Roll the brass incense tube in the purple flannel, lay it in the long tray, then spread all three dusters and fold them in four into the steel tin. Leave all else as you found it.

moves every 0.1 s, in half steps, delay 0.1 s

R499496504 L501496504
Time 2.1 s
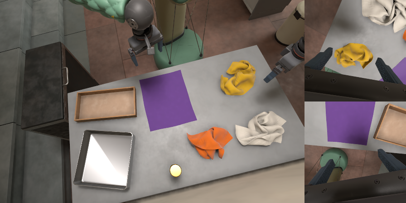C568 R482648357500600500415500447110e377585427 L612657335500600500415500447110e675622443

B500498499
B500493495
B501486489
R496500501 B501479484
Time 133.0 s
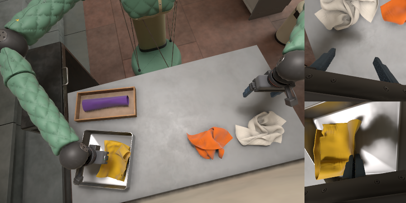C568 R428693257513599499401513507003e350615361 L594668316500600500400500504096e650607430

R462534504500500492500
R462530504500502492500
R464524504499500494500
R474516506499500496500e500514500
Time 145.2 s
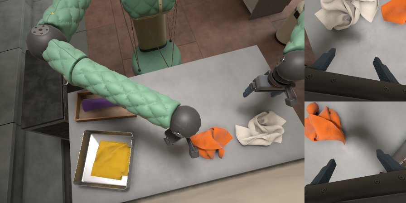C568 R514668278500600500415500447103e404600345 L594668316500600500400500504096e650607430

R595504526500526500500e602516494
R587504522500524498500e595518497
R572504518498520498500
R554504514498516500500
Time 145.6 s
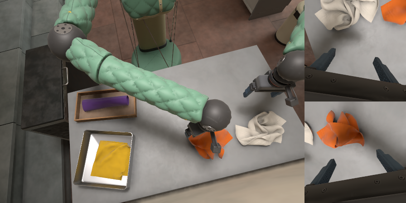C568 R534669282500600501407500463103e422600345 L594668316500600500400500504096e650607430

R537502510500512500500
R519500508
hold
hold
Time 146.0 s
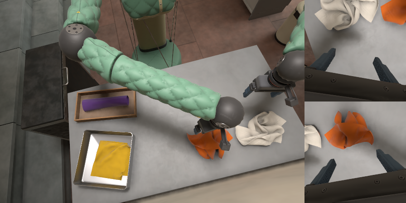C568 R541670284499600501405500470103e430601345 L594668316500600500400500504096e650607430

hold
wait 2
R496496501
hold
R496496501
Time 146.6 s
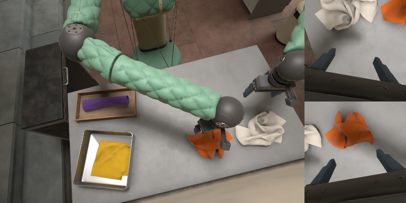C568 R541670284500600501405500469103e430601345 L594668316500600500400500504096e650607430

hold
hold
R485502501498504500493 L487500485500494498495
R471510500498508500479 L477502464500490498487
R456518496500510500500 L463510445500484500500
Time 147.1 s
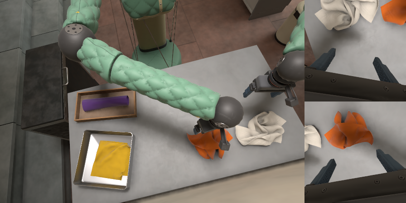C568 R540670284500600500404500470103e429601345 L593668315500600500400500503096e649607429

R450524495502512500484e482520496 L459516435500480500488
R456528496500514500500 L459522435498478500500e443514426
R462530497500516500486 L460524440498478500492e442514429
R467532501500516500500 L463528445498478500500
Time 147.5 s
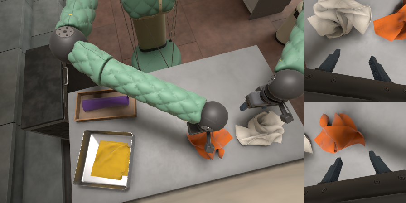C568 R531676282500600500402500479068e421602344 L586672302500600501401500489074e640608417

R467534499500514500488 L463534445498478500491
R476536499500512500500 L466538449498478500500
R482540498500512500492 L466542451500478500492
R488542499500510498500 L469542456500478500500
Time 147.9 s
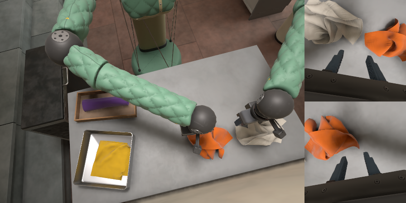C568 R525684282499600500401499489042e416605343 L579679290500600500404500473057e630611406

R490544500500508498500e513538495 L468542458498478502492
R493546503e519532496 L469550464497480503500
R497544503498502500500e522538495 L474556470497482505500
R497542503e524542493 L482560481497488505500
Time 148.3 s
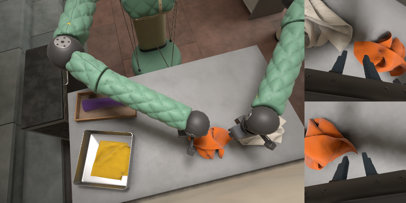C568 R524694281500600501400500495034e415610343 L572690280499600500409499458041e622617398

R498536502500500500497 L493552494
R498526502 L498542502
R498518502 L498528502498500500500
R498512502 L498520502
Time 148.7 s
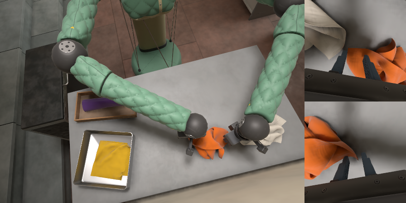C568 R524702281500600501400500495031e416614342 L570702278496600499412496454041e620623395

R498510502 L497516503
R498508502 L500512502
R500504502 L500508502
R500500502 L498502502500500500497
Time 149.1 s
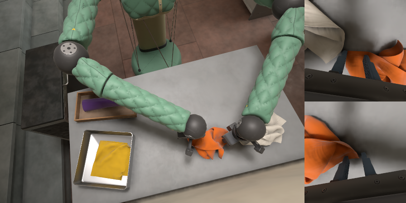C568 R523705281500600500400500495031e416616342 L570706278496600498412496454041e619625395

hold
hold
R498498502
hold
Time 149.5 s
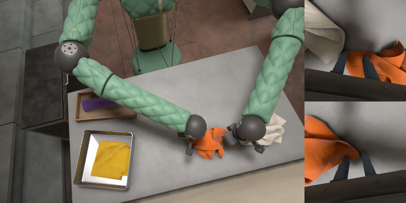C568 R524706281500600500400500495031e417616342 L570706278497600498412496453038e619626395

hold
R498500500 L498502502500500500493
R498500498500500500496 L498502502500500500490
R500500500
hold
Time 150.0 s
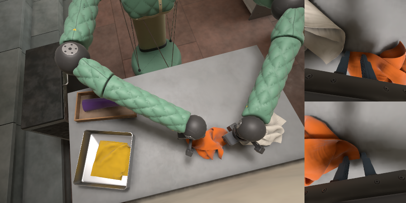C568 R524706281500600500400500495030e417617342 L571706278497600499412497453028e619626395

hold
hold
R498498502
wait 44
R498498502500500500492 L498502502498500500492
hold
hold
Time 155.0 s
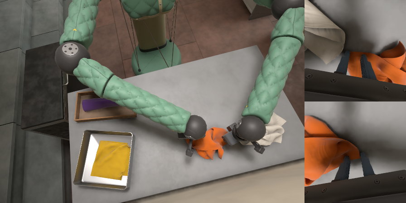C568 R524706281500600500400500495022e417617342 L571706278497600498412497453026e619626395

L495500503
R498498502500500500496 L495500503500502502496
hold
L498500502500500500500
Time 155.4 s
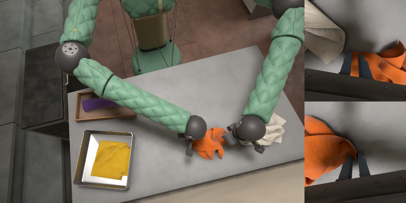C568 R524706281500600500400500495016e417617342 L571706278497600498411496454017e619626395

hold
R498498502500500500496 L496500501500500500494
hold
hold
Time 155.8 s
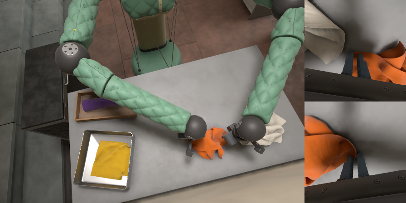C568 R524706281500600501400500495012e417617342 L570706278497600498412496454011e619626395

hold
R498498502498500500494 L497500503500500500494
R498498502498500500494 L497500503500500500494
R497500503500500500500
R497500503
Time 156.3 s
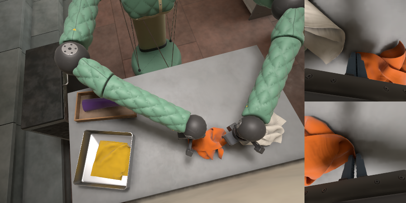C568 R524706281500600500400500495007e417617342 L570706278497600498412496453001e619626395

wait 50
L498488502
L496476501500500500523
Re517522498 L492466498501500496500e472490479
Re521514499 L486464497504500493540
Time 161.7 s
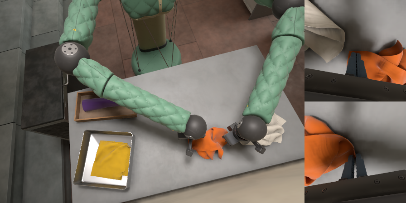C568 R524706281500600500400500495007e417617342 L570704278497600498412496453002e619625395

L482470496504500493535
R498500502 L484480496
L490486498
L494494501
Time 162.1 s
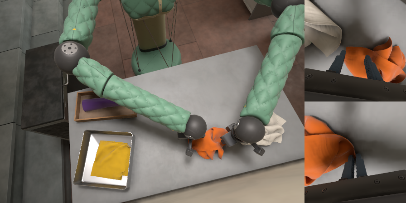C568 R524706281500600500400500495007e417616342 L568699276500600500412501453047e616621393

hold
hold
L498508500500496500500
L496518499500494500500
L496524499
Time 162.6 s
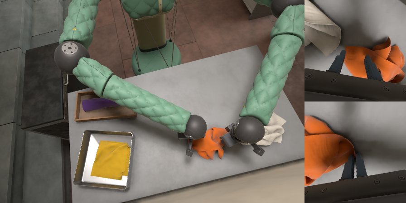C568 R524706281500600500400500495007e417616342 L567699276500600500412500452047e615621392

L498520500498498500500
L500518502
L499514504
L497508503
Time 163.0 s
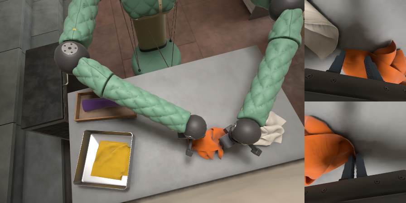C568 R524706281500600500400500495007e417616342 L567705276500600500413500451047e615624392

L498504502
L498502502
hold
L498502502500500500496
L498502502500500498493
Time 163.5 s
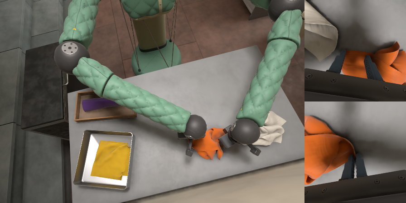C568 R524706281500600500400500495007e417616342 L567706276500600500413500451047e615625392

hold
hold
L499502504502500500496
hold
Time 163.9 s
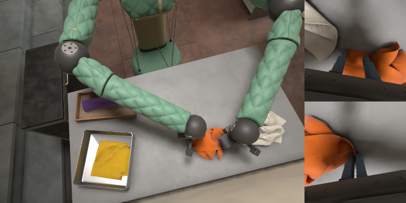C568 R524706281500600500400500495007e417616342 L567706276500600500413500451037e615625392

hold
L500500502500500498500
L500500502500500498494
hold
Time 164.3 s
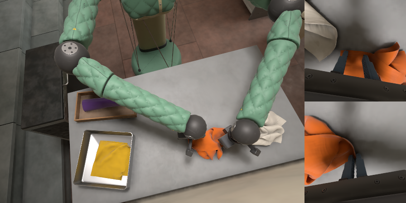C568 R524706281500600500400500495007e417616342 L567706276500600500413500451031e615625392

hold
hold
L499502504500500498496
hold
hold
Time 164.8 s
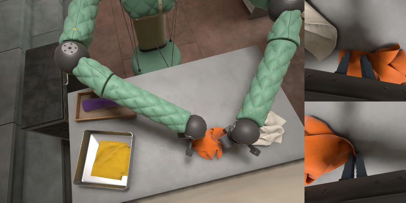C568 R524706281500600500400500495007e417616342 L567706276500600500413500451027e615625392

hold
L501502504500500500493
hold
hold
hold
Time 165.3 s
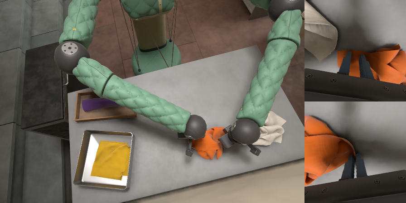C568 R524706281500600500400500495007e417616342 L567706276500600499413499450020e615625392

L500500502500500498496
hold
hold
hold
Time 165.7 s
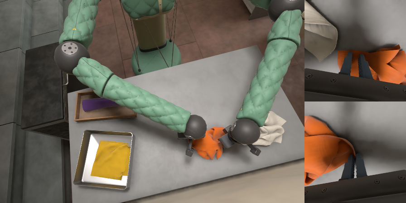C568 R524706281500600500400500495007e417616342 L567706276500600499413500451017e615625392

L500502502500500498494
hold
hold
hold
L500502502502500500494
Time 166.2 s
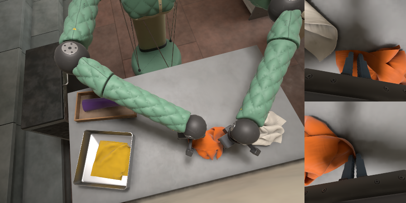C568 R524706281500600500400500495007e417616342 L567706276500600500413500451011e615625392

L500502502502500500494
L499502504500500498500
hold
hold
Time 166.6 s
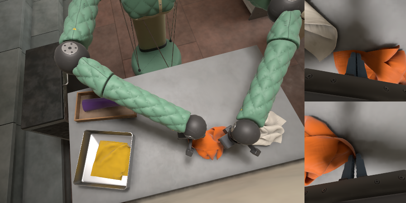C568 R524706281500600500400500495007e417616342 L567706276500600500413500451001e615625392

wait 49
L500484502500500500507
R498498502 L500464502500500500513
R497484503500498500500 L500444502e484484488
R497466505500496500500 L499436506500500498505e484474490
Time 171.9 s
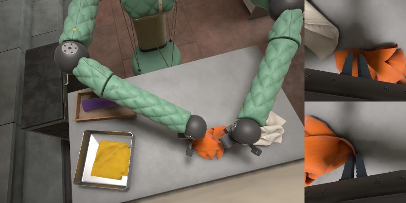C568 R524706281500600500400500495007e417616342 L567703276500600500413500450014e615623392

R496440509500494500500 L504430511500496500500e493476496
R495428515500492500500 L510436521500494500504
R496418518500490500500 L524440532500494500500
R498426520500490500500 L533450542500494500504
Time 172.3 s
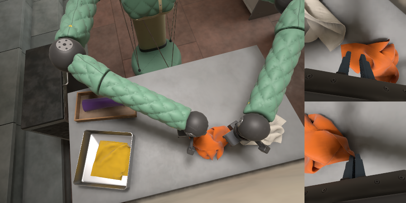C568 R523696282500600500400500491003e415610343 L568690278500600500414500449023e618616395

R497426522500488500500e503476503 L540452550500494500500
R499426524500486500500e503472505 L541454554500494500504
R496424528500486500500e501474504 L539456556502492500500
R493428529500484500500e502482502 L537458554502492500503
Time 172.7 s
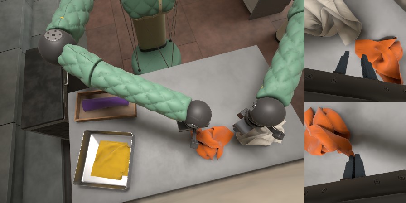C568 R523680287500600500402500482003e411602344 L576681287500600499416500445031e628610404

R493430529500484500500e499482504 L535462553500490500500
R494432534502484500500e501480504 L535464553500490500503
R496430536502486500500e501480504 L537466554500488500500
R496428536500486500500e501480504 L539468556502488498500
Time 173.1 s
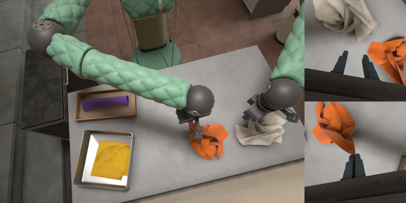C568 R522666293500600500404500471003e408595346 L584673298500600499421500439037e638607414

R496430536500486500500e499482506 L538468558502488498500
R496432538500484500500e501480506 L534468559500488500505
R496430538500484500500e503478507 L531470560500488500500
R495430540500484500500e501480506 L529472562500488500503
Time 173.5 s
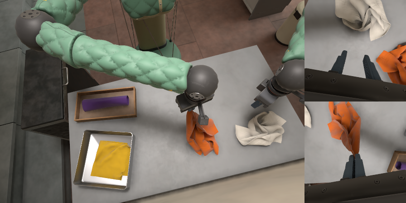C568 R522652300500600500408500461003e404588348 L593667310501600500426500432042e646604426

R496432538502486500500e505482505 L523476561500488500500
R496432538502486500500e505482505 L519476562500488500500
R496434538500486500500e503482507 L511478562502488500500
R496434538500486498500e503482507 L508480563502486500503
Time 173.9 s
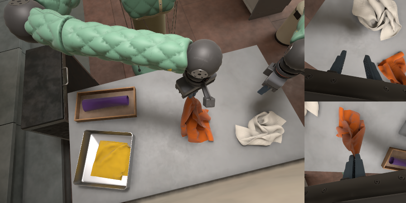C568 R522638308500600500413500451003e402581351 L599662323501600499433500426045e654603438

R495434540500486500500e505482507 L505480569500486500500
R495432540500484500500e506480508 L503480570500486500500
R497434542500484500500e509482506 L500484566502486500500
R495434542502486500500e509480506 L497486557502488500500
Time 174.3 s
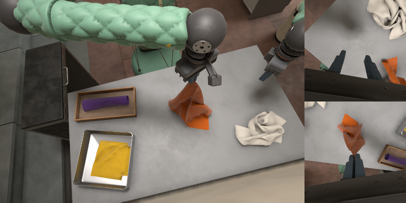C568 R521624316500600500419500442003e400575354 L600659337501600499440500420048e659603449

R496442538502488500500 L494488544500492500500
R496450534500488500500 L495494530500494500503
R498460526500490500500 L496496516
R498472518500494500500
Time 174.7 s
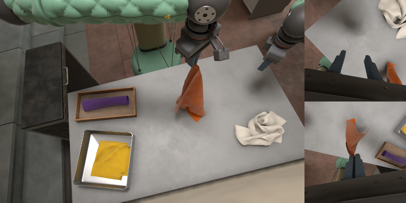C568 R521612324500600500425500434003e399569356 L600657346500600500446500416048e662603457

R497486512
hold
L497496503
hold
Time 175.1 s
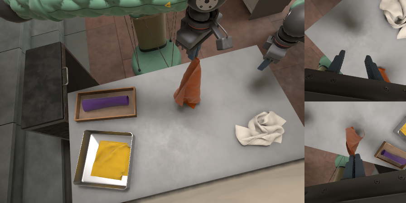C568 R521609326500600500427500432003e399568357 L600657347500600500446500416051e662603457

R498496502
hold
hold
hold
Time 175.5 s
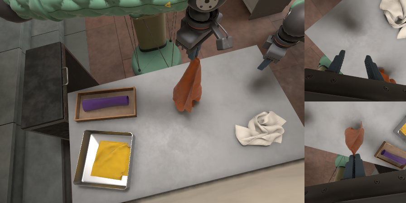C568 R521609326500600500427500432003e399568357 L600657347500600500446500416051e662603457

hold
hold
hold
hold
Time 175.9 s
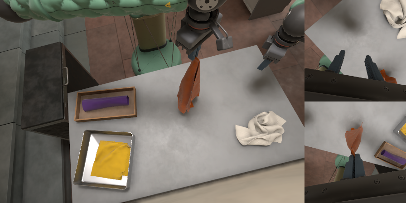C568 R521609326500600500427500432003e399568357 L600657347500600500446500416051e662603457

hold
hold
hold
hold
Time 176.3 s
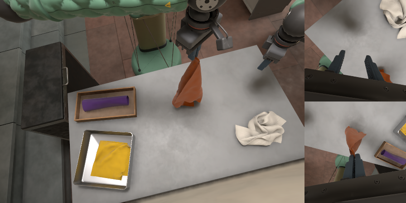C568 R521609326500600500427500432003e399568357 L600657347500600500446500416051e662603457

hold
hold
hold
hold
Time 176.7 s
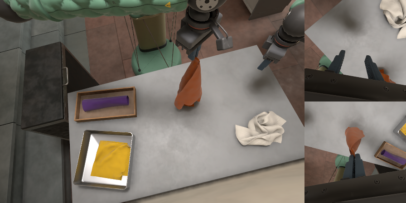C568 R521609326500600500427500432003e399568357 L600657347500600500446500416051e662603457

hold
hold
hold
hold
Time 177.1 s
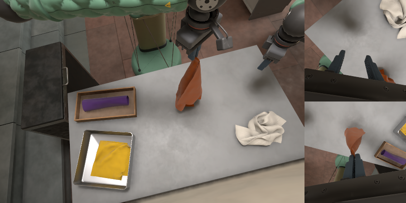C568 R521609326500600500427500432003e399568357 L600657347500600500446500416051e662603457

hold
hold
hold
hold
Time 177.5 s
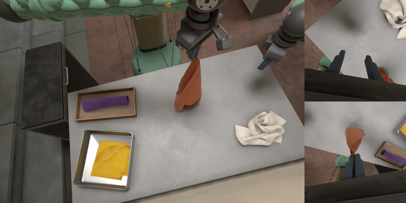C568 R521609326500600500427500432003e399568357 L600657347500600500446500416051e662603457

hold
hold
L490502500501494504500
L480508498503490513497
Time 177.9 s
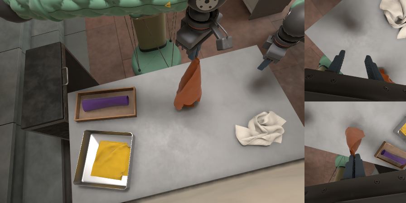C568 R521609326500600500427500432003e399568357 L600657347500600500446500416051e662603457

L472514496504484519500
L466516494504482526500
L464518494504480528500
L464518494504480528500
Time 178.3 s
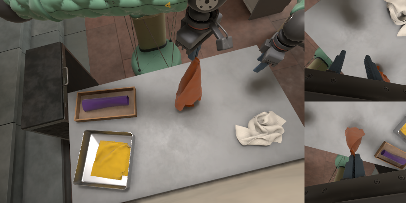C568 R521609326500600500427500432003e399568357 L595660346487599502455496411048e663606456

L464518494504480528500
L465518492504480528500
L465518492504478528500e498522489
L463516492504478528500
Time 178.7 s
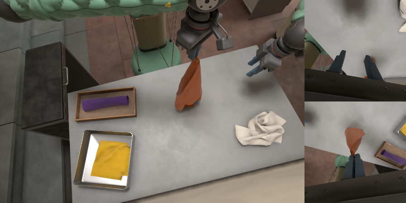C568 R521609326500600500427500432003e399568357 L588665344467595502470492405048e663611456

L465516492504480528500
L465518492504480528497
L465516492504480528500
L465514492504480528500
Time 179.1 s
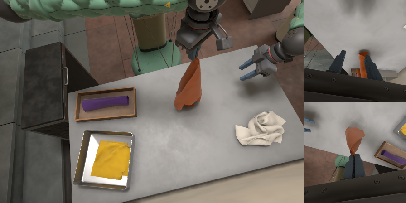C568 R521609326500600500427500432003e399568357 L581669342449586499487491401048e664616457

L465516492504480526500
L465516490504478528500
L465514490504478528500
L469514491504480528500
